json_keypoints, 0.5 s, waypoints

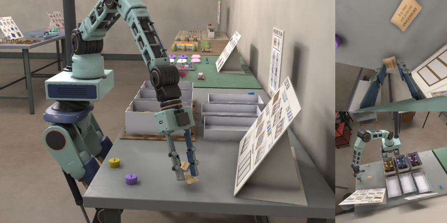R 463 -545 42, 26 -32 -91, 77 63 -1, 38. Base. Camera 489 -1553 524, -8 95 -29, 100 8 0
{"arm": {"points": [432.1, -506.4, 151.7, 440.4, -563.6, 42.6, 485.4, -526.8, 42.2]}, "base": [0.0, 0.0, 0.000]}

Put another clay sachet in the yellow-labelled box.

{"arm": {"points": [469.3, -431.9, 205.2, 475.3, -486.9, 95.0, 493.6, -434.3, 84.3]}, "base": [0.0, 0.2, 0.000]}
